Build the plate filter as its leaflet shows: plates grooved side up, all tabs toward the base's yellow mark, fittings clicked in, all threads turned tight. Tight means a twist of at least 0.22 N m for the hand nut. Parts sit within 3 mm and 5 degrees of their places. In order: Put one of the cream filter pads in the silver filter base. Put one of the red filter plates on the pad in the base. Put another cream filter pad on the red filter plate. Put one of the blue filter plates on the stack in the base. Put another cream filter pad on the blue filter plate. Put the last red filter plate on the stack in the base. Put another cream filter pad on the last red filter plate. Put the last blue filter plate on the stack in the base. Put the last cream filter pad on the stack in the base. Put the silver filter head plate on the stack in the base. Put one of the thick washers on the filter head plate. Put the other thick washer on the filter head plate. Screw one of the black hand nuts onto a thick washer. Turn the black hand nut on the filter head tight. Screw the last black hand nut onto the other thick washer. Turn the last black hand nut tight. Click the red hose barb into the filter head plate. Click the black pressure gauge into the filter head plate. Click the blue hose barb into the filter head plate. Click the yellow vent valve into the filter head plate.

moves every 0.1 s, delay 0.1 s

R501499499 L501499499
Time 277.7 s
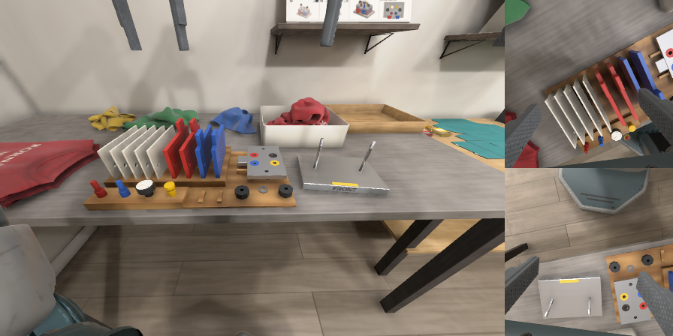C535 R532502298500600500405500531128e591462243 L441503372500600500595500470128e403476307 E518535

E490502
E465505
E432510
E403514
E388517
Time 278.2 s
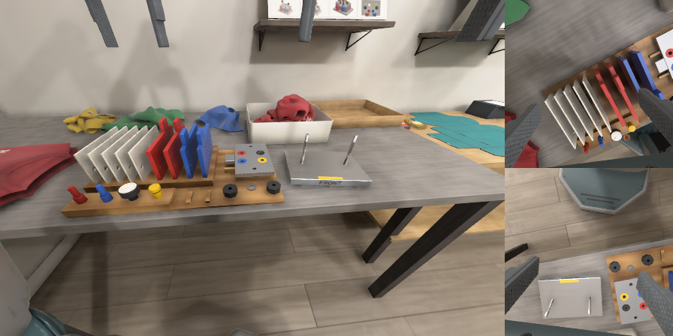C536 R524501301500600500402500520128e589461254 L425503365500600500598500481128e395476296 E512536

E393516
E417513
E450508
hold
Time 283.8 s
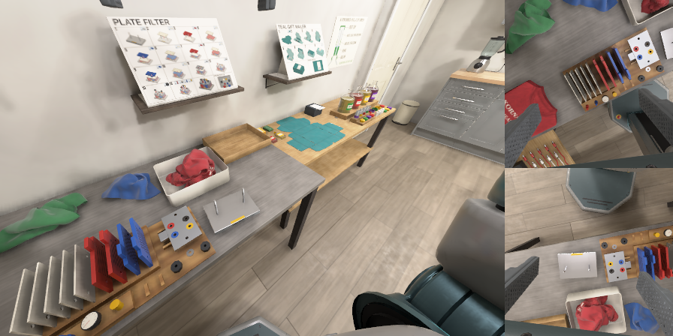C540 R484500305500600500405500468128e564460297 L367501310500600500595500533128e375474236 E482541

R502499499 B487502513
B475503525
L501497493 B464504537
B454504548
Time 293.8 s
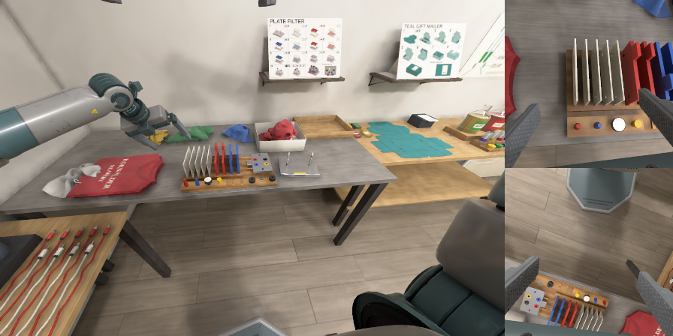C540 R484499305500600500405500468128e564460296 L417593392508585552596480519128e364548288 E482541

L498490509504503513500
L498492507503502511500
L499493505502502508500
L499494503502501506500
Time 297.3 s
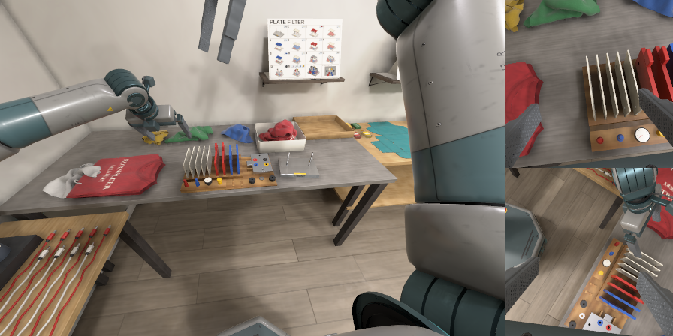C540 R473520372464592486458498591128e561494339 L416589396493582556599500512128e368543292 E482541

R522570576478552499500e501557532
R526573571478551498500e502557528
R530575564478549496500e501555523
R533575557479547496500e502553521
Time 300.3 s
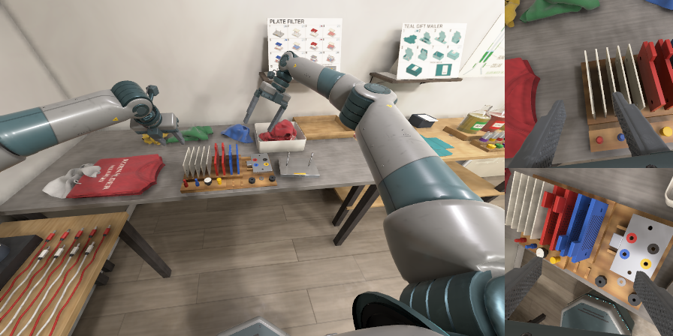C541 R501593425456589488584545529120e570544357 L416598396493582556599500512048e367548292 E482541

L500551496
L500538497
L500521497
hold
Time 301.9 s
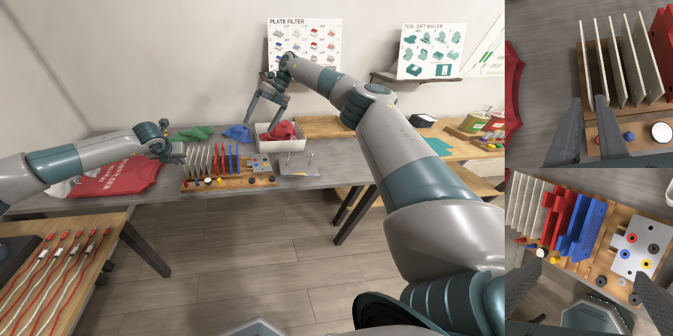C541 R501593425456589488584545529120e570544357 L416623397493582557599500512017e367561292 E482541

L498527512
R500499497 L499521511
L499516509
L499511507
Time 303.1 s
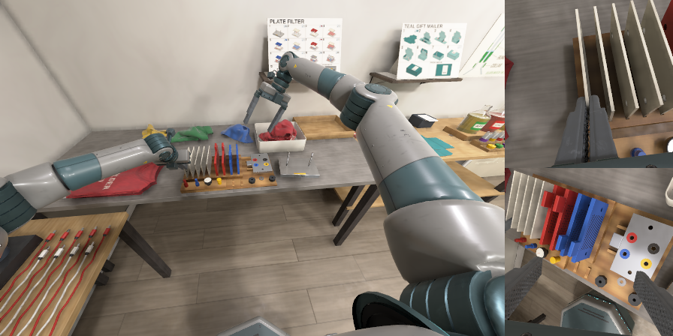C541 R501593425456589488584546529120e570544357 L415635403493582557599500512003e371568295 E482541

L500488498
L500477496
L501466491
L502454480
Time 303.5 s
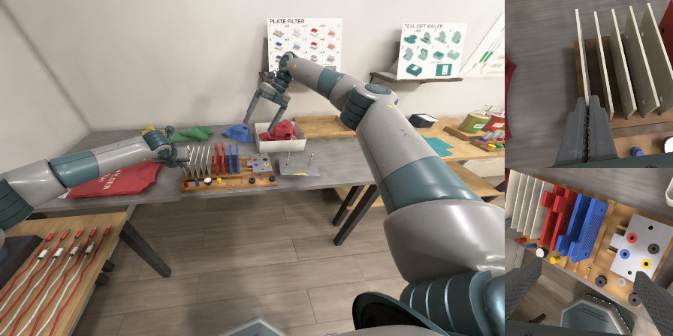C541 R501593425456589488584546529120e570544356 L415631402493582557599500512003e371567294 E482541

L503446469
L504439460
L508439458500500498500
L521448467501499493500
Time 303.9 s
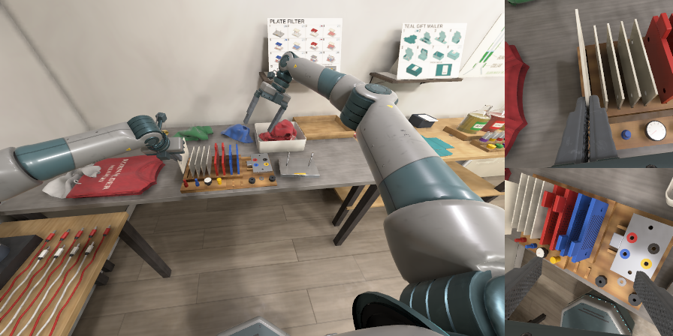C541 R502593425456589488584546529120e570544357 L416614393493581558599500512003e366558291 E482541

L536461481502498487500
L556478498504497480500
L570489511506497474500
L580496518507496470500
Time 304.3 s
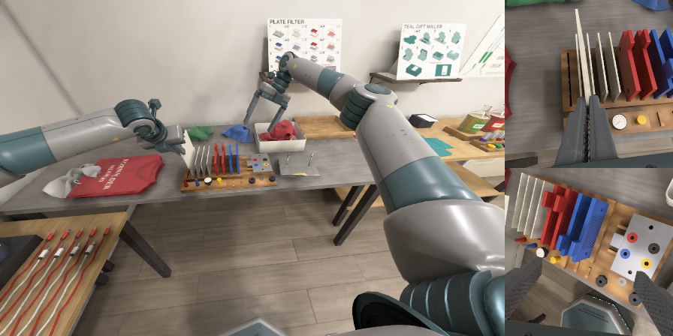C540 R501593425456589488584545529120e570544357 L429601388503580560598485515003e364553289 E482541

L582496521508496468500
L583496521508496468500
L583496521508496467500
L582496521509496467500
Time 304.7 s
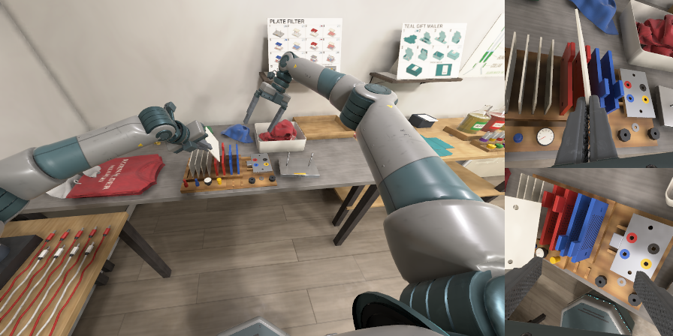C541 R501593425456589488584545529120e570544357 L455601395526570567586452517003e371563295 E482541

L581496522509495467500
L580495522509495468500
L577494521508495469500
R500499498501500500500 L564494517507496474500
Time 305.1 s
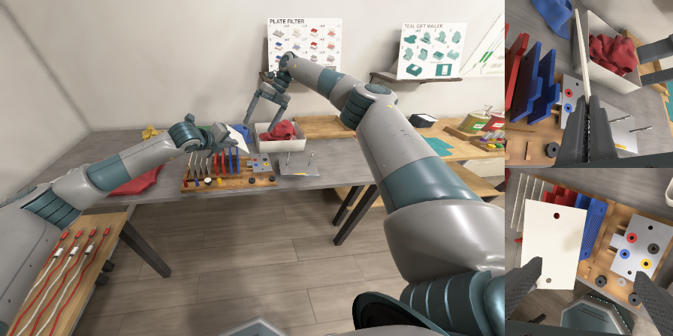C541 R501593425456589488584545529120e570544357 L481600403544551574562423515003e383580301 E482541

L547496512506497481500
L526497506504498488500
L512498502
L503498499
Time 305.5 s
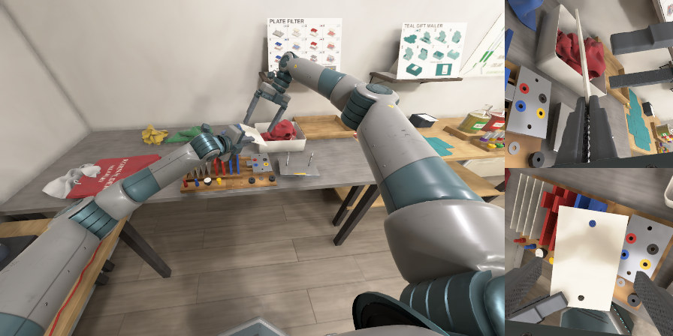C541 R501593425456589489584545529120e570544356 L496599407551537578545411512003e396594304 E482541

hold
hold
hold
R496505497500499499500
R493512496
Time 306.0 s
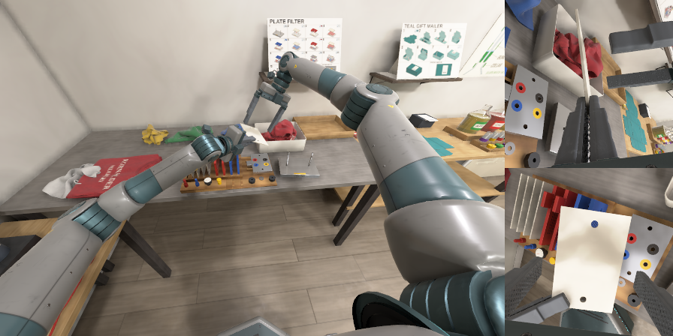C541 R501593425456589489584545529120e571544356 L497599408551535578543411512003e397596303 E482541

R488520496499499499500
R487523495
R489520496
R492513497500500500490
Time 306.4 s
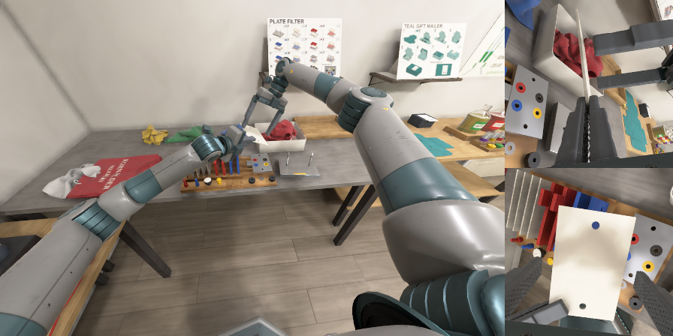C541 R499599424457589488584545530120e568546357 L497599407551536578544411512003e397596304 E482541

R496506497
hold
hold
R500499498500500500460
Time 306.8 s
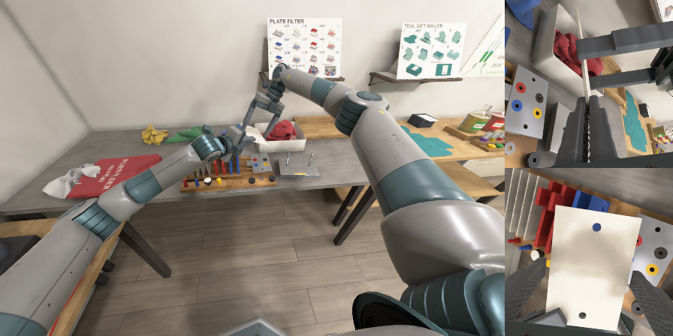C541 R497602423457589487584545530110e568548357 L497599407551536578544411512003e397596303 E482541

R500499498500500500460
R499499498500500500490 L499499499501500500500
R499498498500500500490
R499498498500500500490 L499499499501500500531
hold
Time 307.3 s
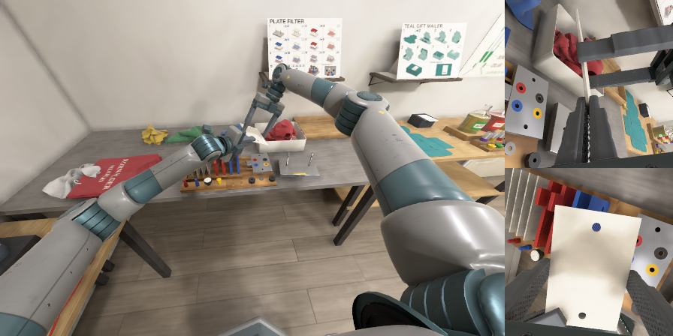C541 R497603424457589488584545529099e568548357 L497599408551535578544411512003e397596304 E482541

hold
L500498498
R500499498
L497496494
L493494489
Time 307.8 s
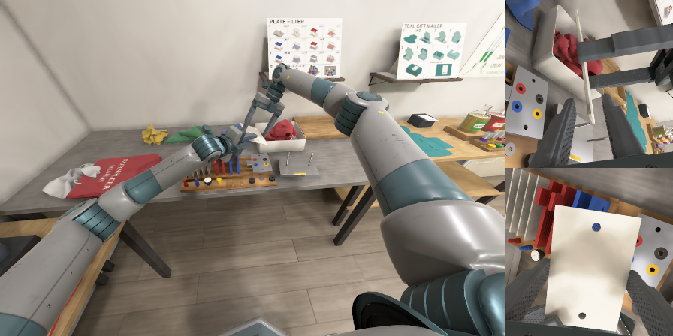C541 R497602424457589487584545529099e568548357 L497599408551535578544411511034e397596303 E482541

L486490479
R501499498501499499500 L479488471500500501500
R508501498503495498500 L473491469499501506500
R519504497505489496500 L468499473497502512489
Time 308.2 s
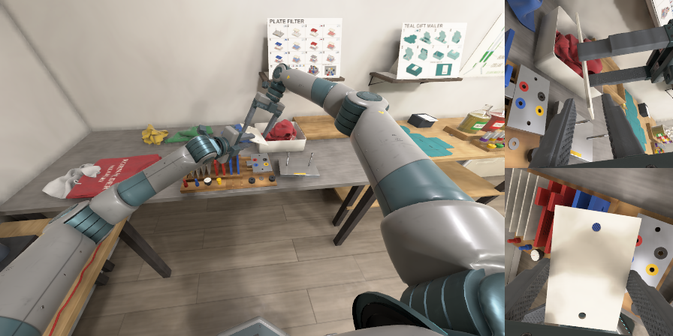C541 R497603424457589487584545530099e568548357 L493596402551535578544411511034e393596301 E482541

R539510497510479494500 L463512483495504522500
R558516498514469491500 L460525492492505530500
R572520498517461489500 L456534499491506537500
R579521498518456487500 L453537502490506540500
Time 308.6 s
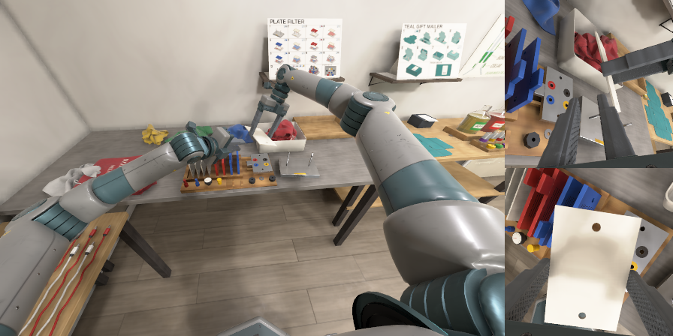C541 R507606424465593488579536550099e573549357 L483599396545548575561422513023e383586299 E482541

R581521498516454486500 L452538503490506541500
R581521498514453486500 L450537503490506541500
R579522498511454485500 L451535503490506540500
R574523498510456486500 L453532503490505538500
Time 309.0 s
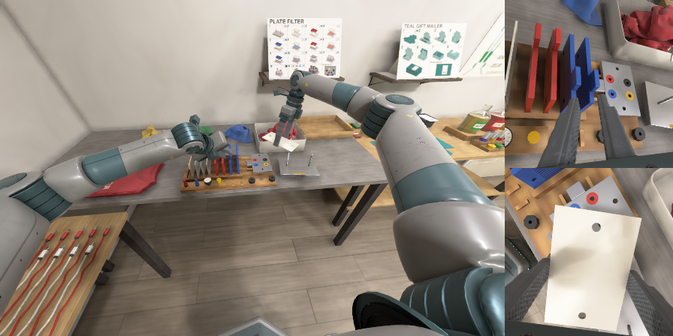C541 R533613424483598494547514587099e587549353 L467612397523571566589458515023e383570303 E482541

R560524498508465488500 L462525502492504531500
R543524498505475491500 L472518501494503523500
R524521499503486494500 L483509500497501514500
R510516499
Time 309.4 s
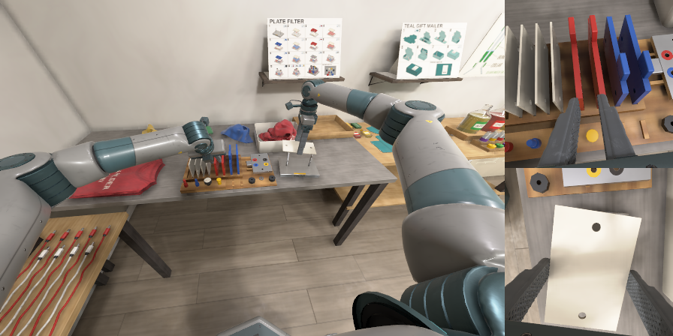C541 R554621424498600499507501600099e597552349 L454621398498581558599494512023e388562307 E482541

R502510498
R500504498 L499499499
hold
hold
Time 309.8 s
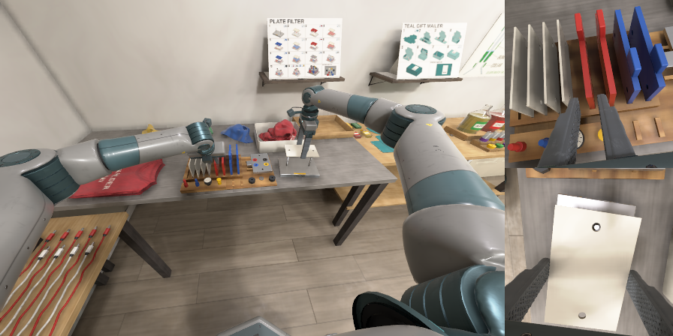C541 R557626424501600500502500600099e598554349 L452623398493582557599500511023e390561308 E482541

hold
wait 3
R498498499
hold
hold
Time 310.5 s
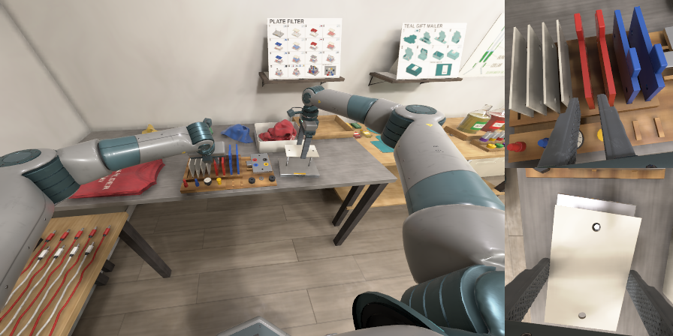C541 R557626424501600500502500600099e598554349 L452623399493582557599500512023e390561308 E482541

R499498499
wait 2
R500500499 L499505503
R501503499500499501500 L498512507
R501507499 L497521513
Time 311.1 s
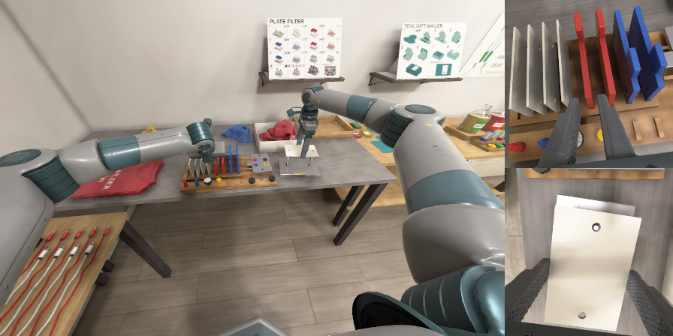C541 R556626424501600501502499600099e598554349 L452623399493582557599500512023e390561308 E482541

R501511499 L497525516500500499500
R501519499 L498525516
R500527499 L497521514
R500535499 L498514510
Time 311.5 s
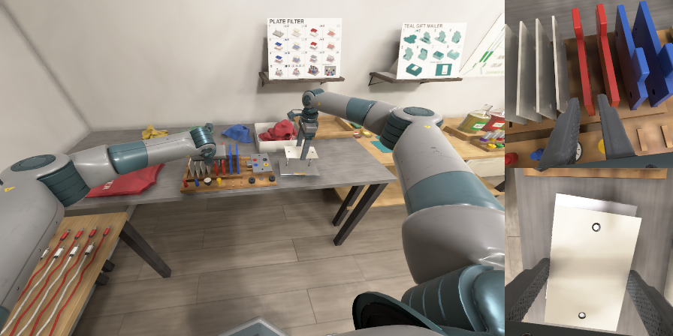C541 R557629424500600500501500600099e598555349 L452631404493582557599500512023e392566309 E482541

R499539499 L499509506500500500496
R500540498
R500537498 L500501500500500500477
R500527498
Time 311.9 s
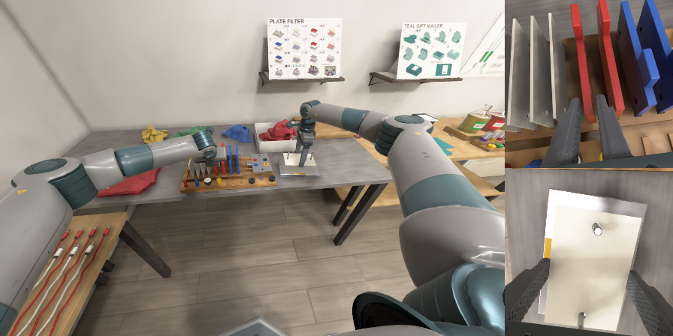C541 R557642424500600500501500600099e597561349 L451635407494582557599500512019e394568310 E482541

R499517498 L499499499
R499507499
hold
R499500499
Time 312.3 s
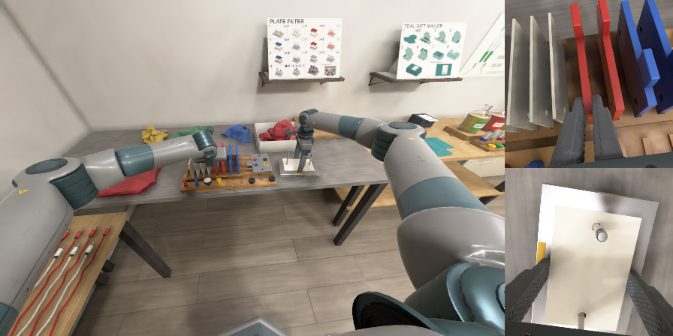C541 R557649424500600500501500600099e596565349 L451635407493582557599500512010e395568310 E482541

hold
hold
R499499498500500500515 L499495499
R499498498 L499490498
